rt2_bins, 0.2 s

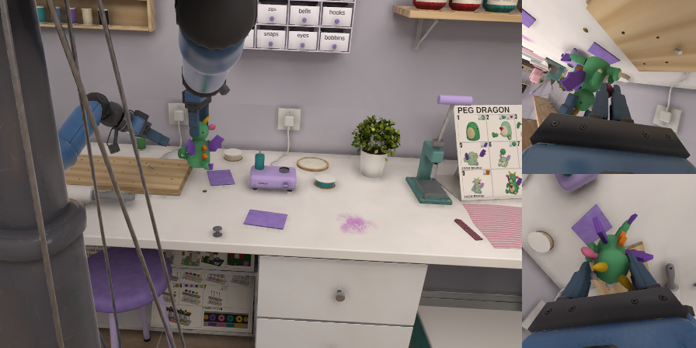R 666 53 183, 0 0 -100, -100 -1 0, 66. L 617 153 146, 55 -60 -57, 61 76 -22, 10. Base. Camera -530 -437 626, 88 21 -42, 25 -97 4

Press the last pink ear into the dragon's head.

0 128 128 128 128 128 128 185 121 115 145 111 75 123 255 128 128 128
